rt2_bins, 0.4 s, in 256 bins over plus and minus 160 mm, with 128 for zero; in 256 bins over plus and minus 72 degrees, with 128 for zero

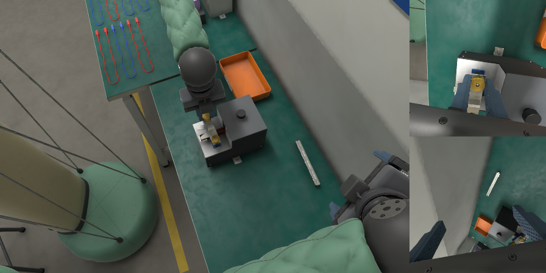R 898 -268 329, 22 56 -80, -61 -56 -56, 110. L 627 29 132, 0 1 -100, 98 20 0, 22. Base. Camera 666 -416 836, -6 47 -88, 99 -6 -10

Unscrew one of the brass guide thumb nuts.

0 128 128 128 128 128 128 0 128 129 128 128 128 208 254 128 128 128
